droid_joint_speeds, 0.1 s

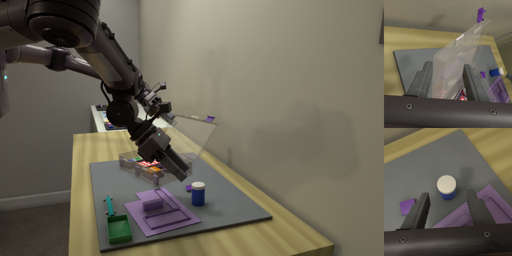R joints 106 54 -126 118 -67 -47 3, 519 -313 98, 60 -36 -71, -51 -86 0, 52. L joints 82 47 -99 84 -16 19 119, 656 78 148, 42 -77 -48, -45 -64 62, 42. Torso joints 703. Base. Camera 218 -971 375, 43 87 -22, 90 -44 1

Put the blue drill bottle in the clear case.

[-0.42, 0.12, 0.23, -0.34, 0.43, -0.13, -0.60, 0.53, -0.01, -0.01, 0.00, -0.01, 0.01, 0.00, 0.00, 0.62, 0.003, 0.000, 0.000, 0.00]
